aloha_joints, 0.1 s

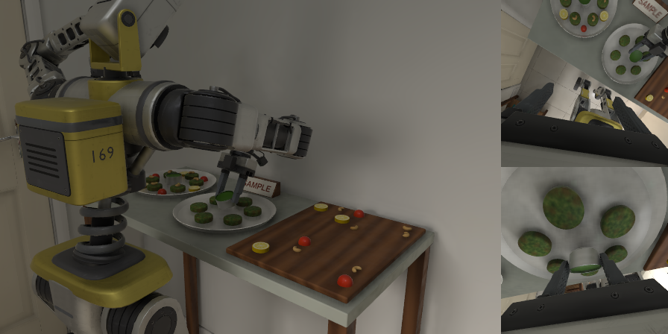R joints 74 4 -85 63 -82 96 -112, 414 24 55, -44 7 -90, -15 -99 0, 57. L joints 125 64 -70 140 -47 108 -83, 218 218 332, 14 3 -99, 20 -98 0, 110. Torso joints 454. Base. Camera -491 -678 462, 79 54 -27, 56 -83 0
[2.185, 1.116, -1.215, 2.451, -0.813, 1.892, -1.450, 1.00, 1.291, 0.073, -1.480, 1.094, -1.428, 1.682, -1.960, 0.51, 0.454, 0.000, 0.000, 0.000]

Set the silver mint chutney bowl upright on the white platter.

[2.185, 1.117, -1.214, 2.452, -0.812, 1.892, -1.450, 1.00, 1.257, 0.029, -1.452, 0.928, -1.353, 1.730, -2.003, 0.46, 0.454, 0.000, 0.000, 0.000]
